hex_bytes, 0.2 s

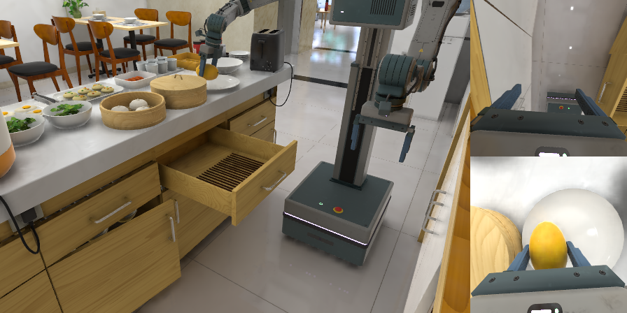R -123 380 1475, -23 97 4, 53 9 84, 71. L 374 400 769, 0 100 0, -83 0 57, 110. Camera 1283, 0 48 88, 100 -1 0

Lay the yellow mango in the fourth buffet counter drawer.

7E86AF5F98777907FF60C800800800800800800000
